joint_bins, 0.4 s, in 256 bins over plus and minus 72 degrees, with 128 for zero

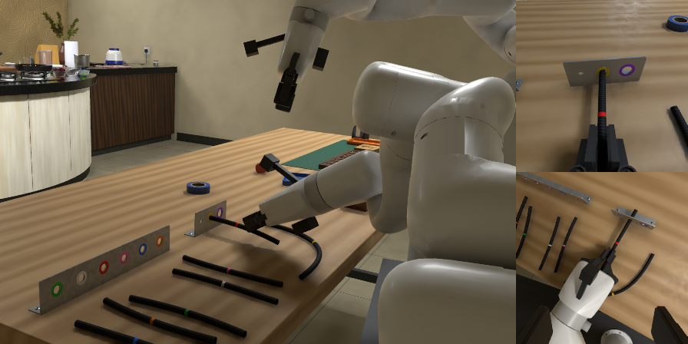R joints 27 -45 -19 134 0 75 0, 372 -277 1102, 18 27 -95, 23 -95 -23, 89. L joints 88 54 -13 79 110 -45 -62, 399 -231 869, 82 -23 -53, -27 -96 -1, 8. Camera 92 749 1214, 29 -93 -23, -95 -31 5

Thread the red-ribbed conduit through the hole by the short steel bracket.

128 128 128 128 128 128 128 255 117 136 134 110 130 128 115 1
